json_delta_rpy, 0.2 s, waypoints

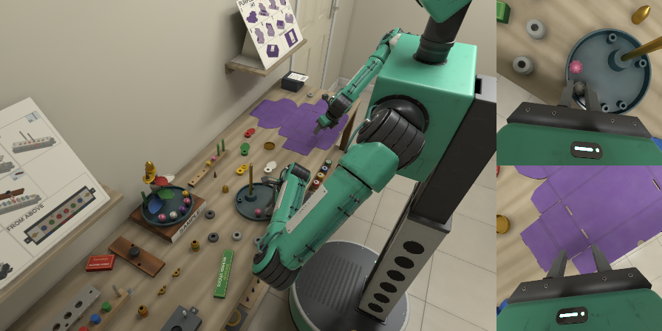R 383 -355 81, 38 -18 -91, -43 -90 0, 50. L 388 184 46, 39 18 -90, 41 -91 0, 23. Base. Camera 73 889 975, 37 -64 -67, -87 -50 0

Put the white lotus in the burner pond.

{"right": {"position": {"x": 0.0, "y": 0.0, "z": 0.2}}, "left": {"position": {"x": -0.2, "y": -0.2, "z": -1.8}, "rotation": {"roll": 0.0, "pitch": 0.1, "yaw": 0.0}, "grip": 0.35}, "base": {"forward": 0.0, "left": 0.1, "turn_left": 0.0}}
